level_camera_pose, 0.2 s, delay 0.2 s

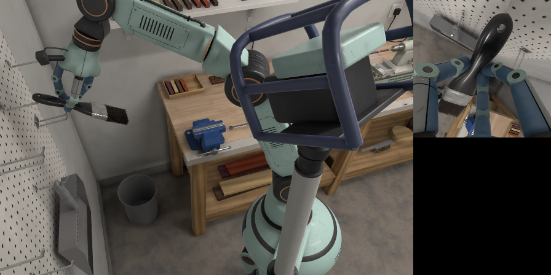R -321 495 595, -45 87 -19, -32 4 95, 11, tips 0 -27 146, 5 5 146, -5 4 145. Camera 1935, 1 72 69, 100 -1 0
R420624399455587481468504595011t500500500i500500500m500500500

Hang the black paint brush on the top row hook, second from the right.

R418626398448583479468504595022t500529485i471481472m530482472
